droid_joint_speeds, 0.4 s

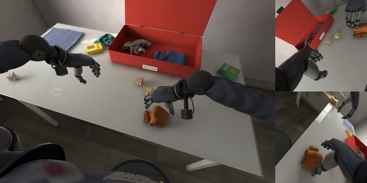R joints 65 35 -81 117 73 -61 -6, 394 -5 96, -1 -7 -100, 9 99 -7, 96, tips 15 -9 124, 21 102 125, 4 102 125, -13 103 122, -27 100 104. L joints 61 89 -69 127 81 -48 7, 430 313 168, 0 0 -100, -84 54 0, 44, tips 15 -17 124, 21 -77 125, 4 -76 125, -13 -77 121, -28 -79 109. Torso joints 639. Base. Head 15 55. Camera 120 19 600, 55 15 -82, 26 -97 0

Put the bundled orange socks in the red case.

[-0.14, 0.03, -0.04, -0.04, -0.03, 0.16, -0.18, 0.00, 0.000, -0.005, -0.001, 0.000, 0.004, -0.001, 0.000, 0.005, 0.000, 0.000, 0.005, 0.000, -0.001, 0.003, -0.002, 0.00, 0.00, 0.00, 0.00, 0.00, 0.00, 0.00, 0.54, 0.000, 0.000, 0.000, 0.000, 0.000, 0.000, 0.000, 0.000, 0.000, 0.000, 0.000, 0.000, 0.000, 0.000, 0.000, 0.000, 0.000, 0.000, 0.000, 0.00, 0.00]
